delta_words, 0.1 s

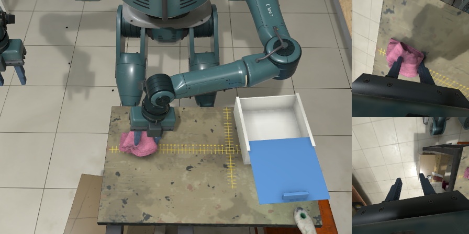R -426 833 730, -1 100 -1, 100 1 7, 46. L -82 973 635, -21 98 -4, 96 22 16, 42. Base. Camera 994, 0 81 59, 100 0 0

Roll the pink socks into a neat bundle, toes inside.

R near 1 L left 9 down 3 near 1 tipaway 0 close 10 B500500500
